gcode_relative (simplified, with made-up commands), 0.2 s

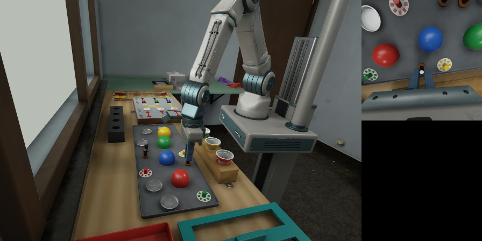R 405 273 41, -1 -1 -100, 9 -100 1, 11. Camera 525 828 408, -13 -91 -39, -99 11 8

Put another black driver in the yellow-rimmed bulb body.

G91 G1 X-0.3 Y-0.2 Z14.0 A0.0 B0.0 C0.0 S7.9
